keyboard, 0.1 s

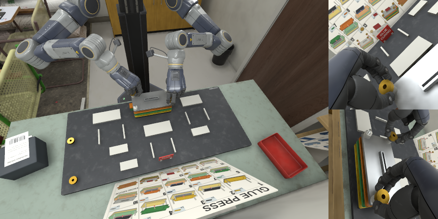R -115 542 436, 0 100 0, 94 0 -33, 17, tips 15 30 124, 24 60 125, 7 65 125, -10 43 56, -22 42 51. L 54 541 401, 1 100 -9, -2 9 100, 19, tips 16 -29 124, 24 -61 126, 6 -64 125, -10 -43 55, -22 -42 51. Base. Camera 654, 4 84 54, 100 -5 0

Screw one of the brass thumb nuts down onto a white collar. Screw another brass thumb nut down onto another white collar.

R> e10 x15 L> e3 x15
